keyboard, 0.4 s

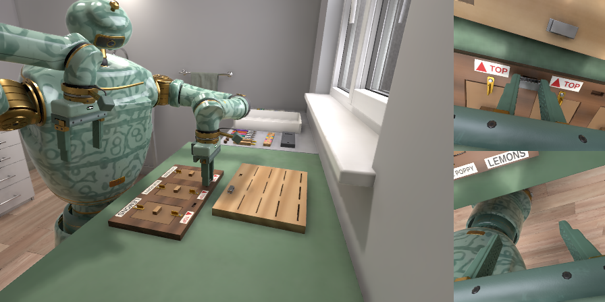R -337 209 570, -15 99 4, -27 0 -96, 84. L -49 339 690, 0 100 0, -25 0 -97, 28. Base. Camera 377, 1 34 94, 100 -2 0

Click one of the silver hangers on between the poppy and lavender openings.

L> f6 x28
